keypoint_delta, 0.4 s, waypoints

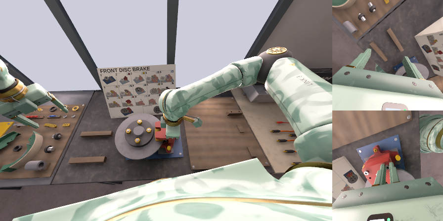R 25 457 205, 0 100 -1, -3 -1 -100, 12. L -439 354 227, 0 100 0, 72 0 69, 89. Base. Head -12 54. Camera 599, 0 81 59, 100 0 0

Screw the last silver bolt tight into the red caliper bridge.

R500500501514500482485501519 L500500500 B500500500
